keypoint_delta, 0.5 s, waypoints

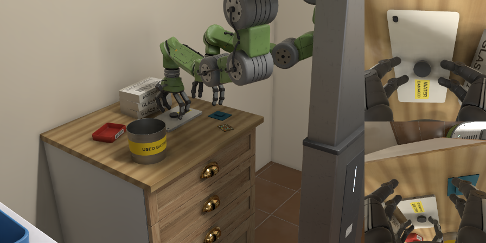R 61 690 1728, -16 98 -13, 65 0 -76, 103, tips 18 -60 147, 18 59 147, -18 59 147, -18 -59 147. L -79 706 1637, -5 100 -7, -77 0 64, 71, tips 19 34 133, 18 -54 143, -18 -41 137, -18 33 132. Base. Camera 1628, -2 41 91, 100 6 0

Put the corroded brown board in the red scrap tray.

R500499499498501504504501497t500500500i500500500m500500500r500500500 L462428414514499488483500514t500499499i500521489m500507495r500500500 B500500500
